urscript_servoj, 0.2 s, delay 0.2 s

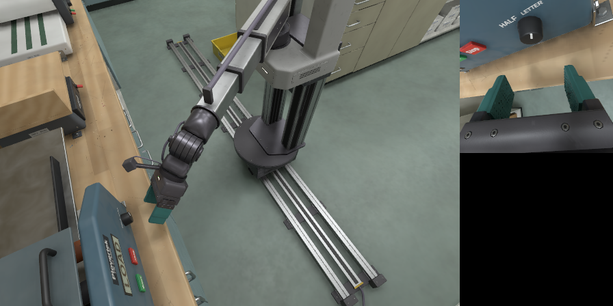R joints -39 154 138 -20 -44 57, 719 484 951, 71 27 -65, 0 -92 -38, 71. Torso joints 600. Camera 640 789 1537, -24 -51 -83, -88 47 -3
servoj([-0.6791, 0.154, 0.138, -0.3490, -0.7655, 0.9946])
rq_move(64)
set_torso([0.600])

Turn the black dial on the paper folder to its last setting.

servoj([-0.7549, 0.150, 0.135, -0.6071, -0.9312, 1.0223])
rq_move(1)
